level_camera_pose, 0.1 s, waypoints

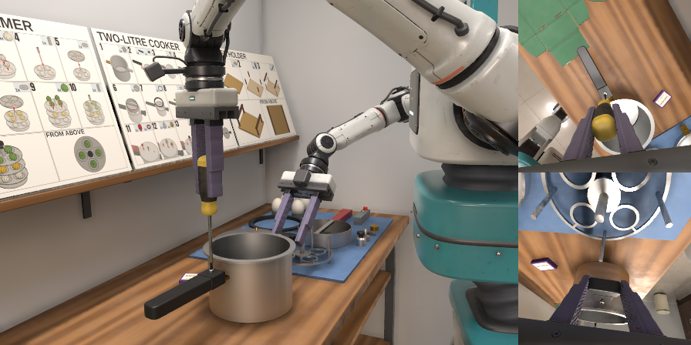R 55 312 983, -38 71 -59, 84 0 -55, 53. L -89 150 758, 0 100 0, -60 0 80, 29. Base. Camera 412, 0 16 99, 100 3 0
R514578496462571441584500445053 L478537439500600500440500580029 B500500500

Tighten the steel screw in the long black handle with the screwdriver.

R514578496461571441584501445043 L478539439500600500521501598000
